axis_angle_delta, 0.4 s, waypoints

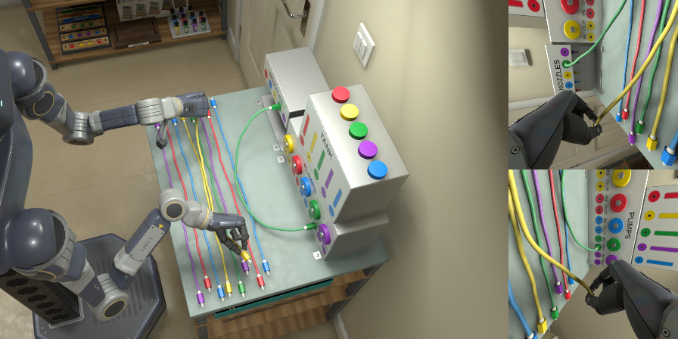R 509 -224 953, 22 -73 -65, 95 30 -1, 0, tips 15 37 124, 16 56 125, 6 45 63, -10 43 56, -22 41 51. L 516 266 969, 25 72 -65, -94 34 1, 0, tips 16 -36 125, 17 -56 126, 7 -45 63, -10 -43 56, -21 -42 51. Base. Camera 331 -653 2194, 20 46 -87, 95 -30 6

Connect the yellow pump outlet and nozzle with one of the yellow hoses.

right position: 0.9 6.0 3.0; rotation: 0.05 0.01 1.00 16.9; thumb: 0.1 1.6 -0.6; index: 0.2 -1.5 -0.6; middle: 0.0 0.0 0.0; ring: 0.0 0.0 0.0; little: 0.1 -0.1 0.1
left position: 0.7 -1.3 4.0; rotation: -0.05 0.01 -1.00 16.1; thumb: 0.0 -0.9 -0.3; index: 0.0 1.0 -0.3; middle: 0.0 0.0 0.1; ring: 0.0 0.0 0.1; little: 0.0 0.0 0.1
base: 0.0 0.0 0.0
